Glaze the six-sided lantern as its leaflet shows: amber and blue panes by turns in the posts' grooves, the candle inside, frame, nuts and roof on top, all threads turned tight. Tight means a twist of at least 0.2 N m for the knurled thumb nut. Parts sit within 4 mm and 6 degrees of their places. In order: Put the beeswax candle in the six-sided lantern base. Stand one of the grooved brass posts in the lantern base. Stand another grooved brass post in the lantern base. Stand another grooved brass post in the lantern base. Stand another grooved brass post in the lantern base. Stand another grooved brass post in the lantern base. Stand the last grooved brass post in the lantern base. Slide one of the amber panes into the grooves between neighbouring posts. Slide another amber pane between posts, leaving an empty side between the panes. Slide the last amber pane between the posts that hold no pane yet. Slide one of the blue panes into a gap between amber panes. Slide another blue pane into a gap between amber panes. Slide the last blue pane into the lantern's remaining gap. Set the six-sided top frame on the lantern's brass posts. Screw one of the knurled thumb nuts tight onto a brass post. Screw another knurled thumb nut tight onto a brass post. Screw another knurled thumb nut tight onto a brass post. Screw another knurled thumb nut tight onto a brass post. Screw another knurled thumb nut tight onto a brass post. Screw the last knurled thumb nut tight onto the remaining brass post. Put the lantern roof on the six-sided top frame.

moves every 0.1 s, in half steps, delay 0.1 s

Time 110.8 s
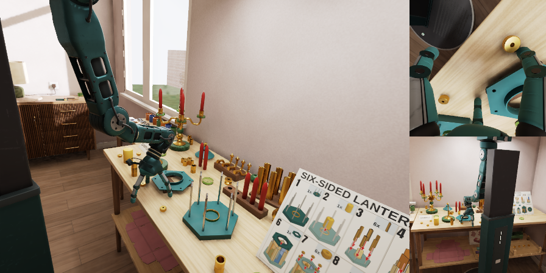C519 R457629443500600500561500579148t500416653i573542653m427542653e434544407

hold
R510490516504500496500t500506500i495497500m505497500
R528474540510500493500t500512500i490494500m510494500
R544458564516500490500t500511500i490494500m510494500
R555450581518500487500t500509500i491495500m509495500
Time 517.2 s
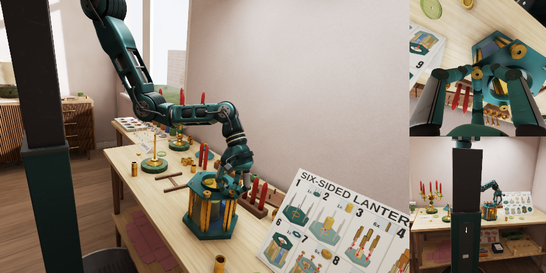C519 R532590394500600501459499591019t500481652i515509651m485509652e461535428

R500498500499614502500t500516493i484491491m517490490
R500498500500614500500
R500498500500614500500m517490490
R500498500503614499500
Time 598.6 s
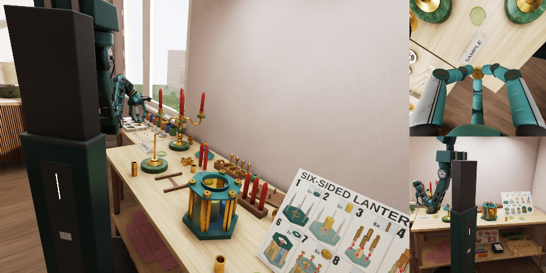C519 R414583554519598495428510432019t500482652i515509652m484509652e394577501

R500460500m511492494e501458498
R500458500i490494495m511492494e500458500
R500458500m511492494e500458500
R500458500m510492494e500458500
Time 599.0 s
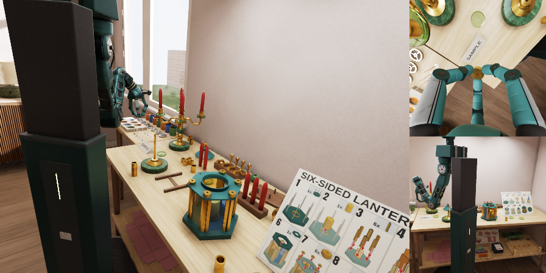C519 R414575554519598495428510432019t500482652i515509652m484509652e394568501

R500456500m510491494e500458500
R500456500m510491494e500458500
R500458500m510491494e500458500
R500460500m510491494e501460498
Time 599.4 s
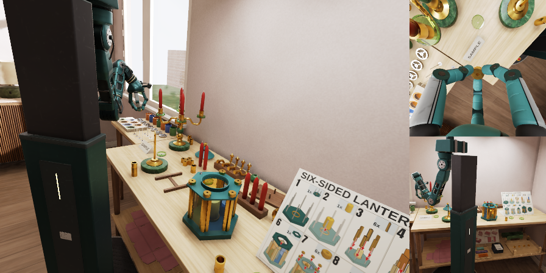C519 R414565554519598495428510432019t500482652i515509652m484509652e394559502

R500460500m510491494e501460498
R500460500m510491494e501458498
R500456500m510491494e500458500
R500458500m510491494e500458500
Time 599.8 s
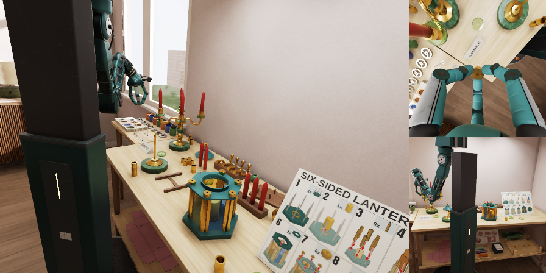C519 R414557554519598495428510432019t500482652i515509652m484509652e394550501

R500460500m510491494e501460498
R499468498m510491494e502462491
R500478500m510491494e502470491
R500488500m510491494e501484496
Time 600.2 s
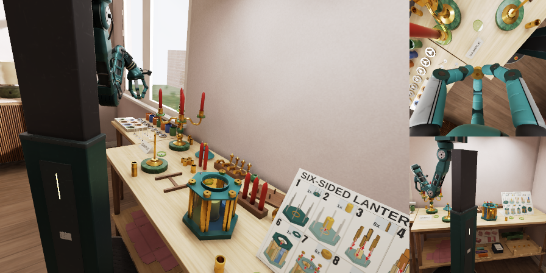C519 R414549554519598495428510432019t500482652i515509652m484509652e394542500

Rm510491494
Rm510491494
Rm510491494
Rm510491494
Rm510491494
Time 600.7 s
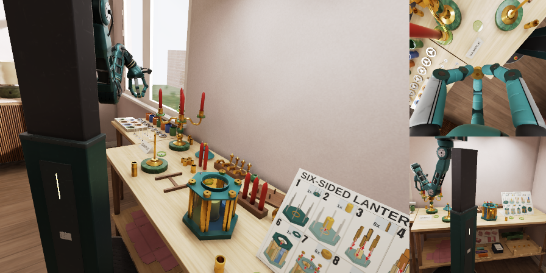C519 R414548554519598495428510432019t500482652i515509652m484509652e394542500

Ri491494496m510491494 B498500497
Rm510491494 B492500488
Rm510491494 B484500474
Ri490494495m510491494 B475501460
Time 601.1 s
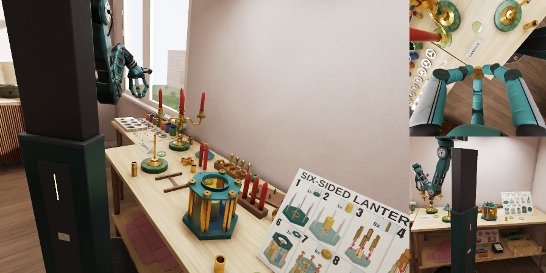C519 R417549551519598494425510434019t500482652i516509652m484509652e395542497

R501496491m510491494 B468502448
Rm510491494 B461502438
R501496493m510491494 B457503432
R499498498m510491494 B454503427
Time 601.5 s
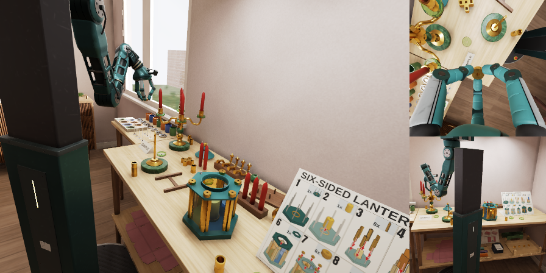C519 R431548529517598491415510449019t500482652i516509652m484509652e400542480

Rm510491494 B452503424
Rm510491494 B452503426
Rm510491494 B454503427
Rm510491494 B458503433
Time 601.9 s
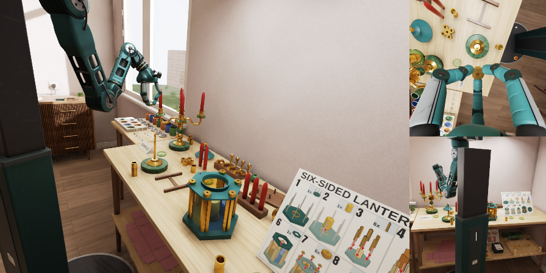C519 R443548499515598487406510469019t500482652i516509652m484509652e401542459

Rm510491494 B463502441
Rm510491494 B470502453
Rm510491494 B477501464
Rm510491494 B486501478
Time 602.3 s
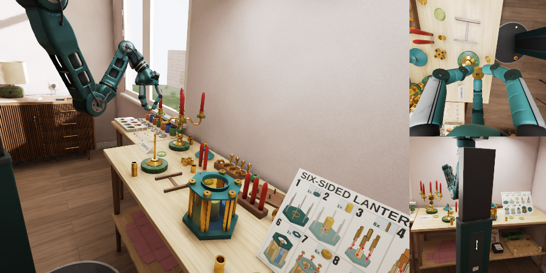C519 R446548477513598485402510483019t500482652i516509652m484509652e400542444

R500502506m510491494 B494501491
Rm510491494
Rm510491494
Rm510491494
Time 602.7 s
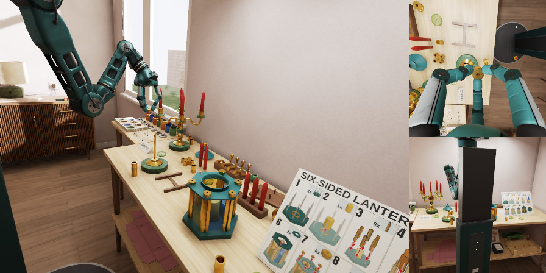C519 R446548476513598485402510485019t500482652i516509652m484509652e399542443

Rm510491494
Rm510491494
Rm510491494
Rm510491494
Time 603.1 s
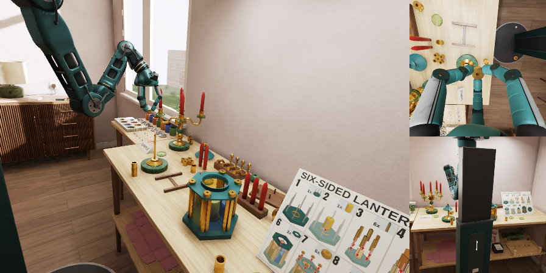C519 R446548476513598485402510485019t500482652i516509652m484509652e399542443

Rm510491494
Rm510491494
Rm510491494
R512506489m510491494 B500500500
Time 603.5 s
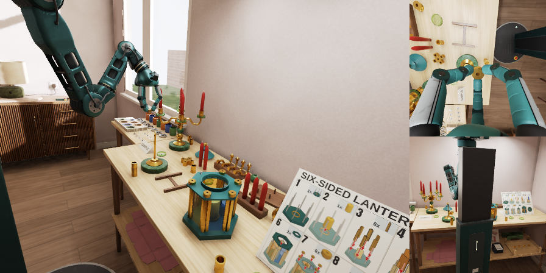C519 R446548476513598485402510485019t500482652i516509652m484509652e399542443

R533518470m510491494
R559530450m510491494
R580542434m510491494
R592548423t499509496i489493494m511490493
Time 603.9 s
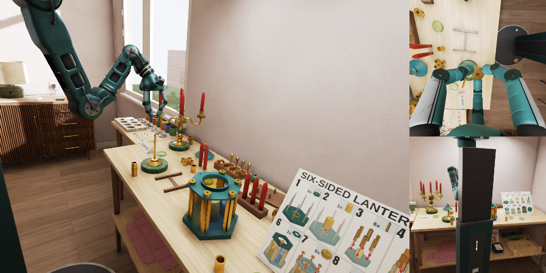C519 R458554467512598485402510485019t500482652i516509652m484509652e401543435

R596550419503502500500t499510495i487492493m512489492
R597550417504508501500t499512495i485491492m514488491
R599550418509514502500m514488491
R599550418513518503500m514488491
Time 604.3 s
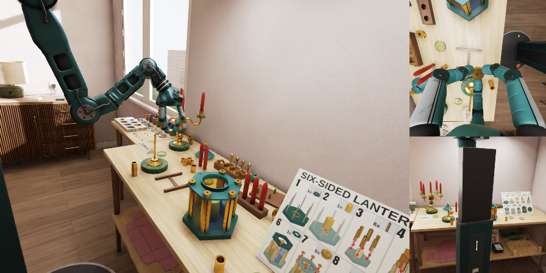C519 R478565449509599488401508491019t500482652i515509652m484509652e406544428

R599550418513520506500m514488491
R599552418513520506500m514488491
R596552421512520505500t499512494m514488491
R580552431509518505500t499512494m514488491
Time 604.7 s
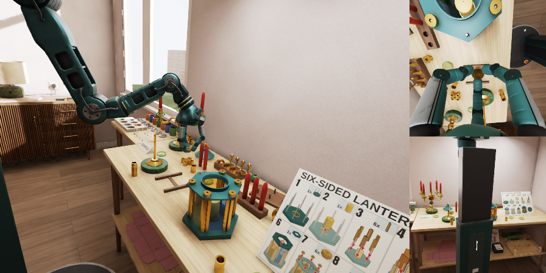C519 R499577432502600497400502506019t500482652i515509652m484509652e418540423

R556548451507514504500t499512494m514488491
R533536473504510501500m514488491
R513516490t499512495m514488491
Rt499512495m514488491
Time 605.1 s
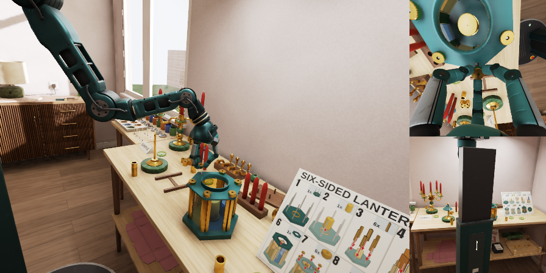C519 R507584425499600500401499514019t500483652i515509652m484509652e425537421

R500498500t499512495m514488491
Rt499512494m514488491
R503504500t499512494m514488491
R504510498t499512494m514488491
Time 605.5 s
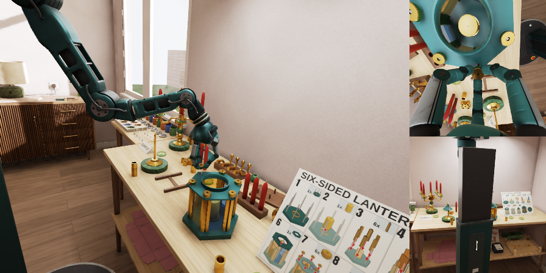C519 R507585425500600500401500514019t500483652i515509652m484509652e424537421

R505514497t499512494m514488491
R503516497t499512494m514488491
R500514500m514488491
R499514502m514488491
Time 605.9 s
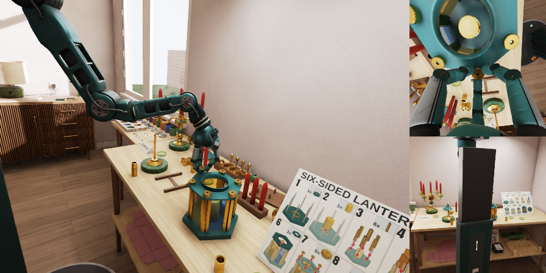C519 R508588425500600500401500514019t500483652i515509652m484509652e425537421

R499512502500524500500m514488491
R497506500500566500500m514488491
R499502502500598500500t499511495i486492492m514488491
R499504502500610500500t499512495i485491492m514488491
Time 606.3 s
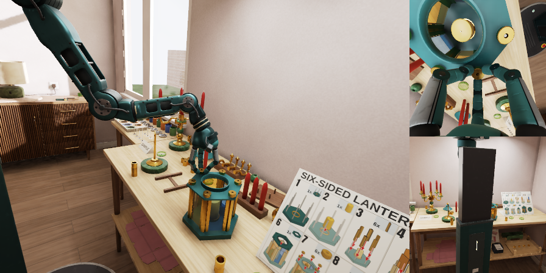C519 R508589425500600500415500552019t500483652i515509652m484509652e427535423

R499502502500614500500t499512495m514488491
R502502501500616500500m515487491
R502502501502616501500t499511495m515487491
R502500501502614501500t499511495m515487491
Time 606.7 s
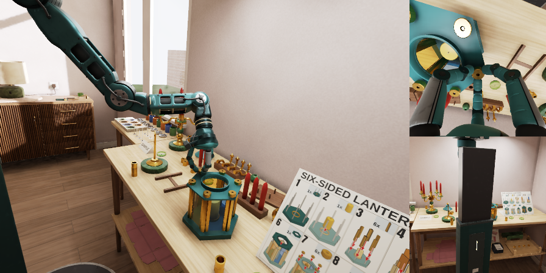C519 R507589425501600501482500598019t500483652i515509652m484509652e440526428

R502500501504614501500t499511495m515487490
R500500500508614499500t499511495m515487490
R500500500512614495500t499511495m515487490
R500500500512614492500t499511495i485492492m515487490
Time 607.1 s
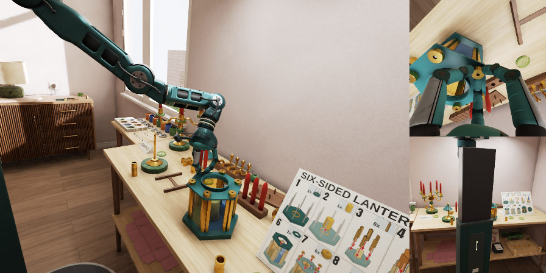C519 R507589425504600504561495579018t500483652i515509652m484509652e453511427

R500498500509616492500t499511495m515487490
R502498501505616494500t499511495m515487490
R503498503504614495500t499511495m515487489
R503498503504614498500t499510495i484492491m515487489
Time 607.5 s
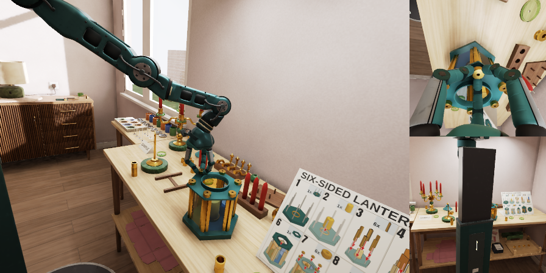C519 R507589425511599499599489508018t500483651i516509652m484509652e456508422

R504500501506616502500t499510495m516487489
R506500499508616506500t499510496m515487490
R506500499511616509500t499510496m515488490
R504500498511616506500t499510496i484492491m515488490
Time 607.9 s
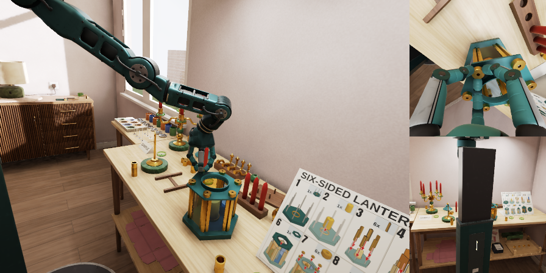C519 R507589425504600496572494431018t500483651i516509652m484509652e455510416

R504500498510616503500m515488490
R503502497507614501500t499511495i484492492m515488490
R503502497504614498500t499511495i484492492m515488490
R501500498503616497500t499511495i484492492m515488490
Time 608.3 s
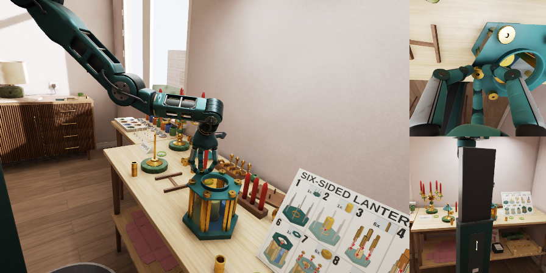C519 R507589425499600499497499400019t500483652i515509652m484509652e442525412

R501500498503616497500t499511495i484492492m515488490
R501502498500616497500t499511495i484492492m515488490
R500500497500614497500t499511495i484492492m515488490
R498500499500614497500t499511495i484492491m515488490
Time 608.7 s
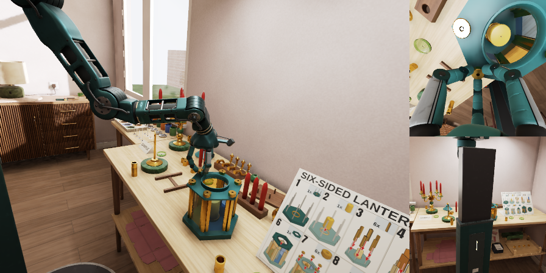C519 R508589425499600500423499436019t500483652i515509652m484509652e428535415

R500500500500594497500t499511495i484492492m515488490
R500500500500550497500t499511495i484492492m515488490
Rt499511495i484492492m515488490
Rt499511495i484492491m515488490
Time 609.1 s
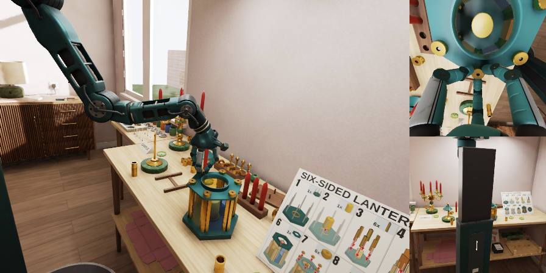C519 R508589425500600500403500474019t500483652i516509652m484509652e425537418

Rt499511495i484492491m515488490
Rt500506498i491496496m509493495
Rt500501500i499500500m501499500
R498498499500478500500t500499500i501500500m499500500
R498496499499436502500t500498500i501501500m499501500
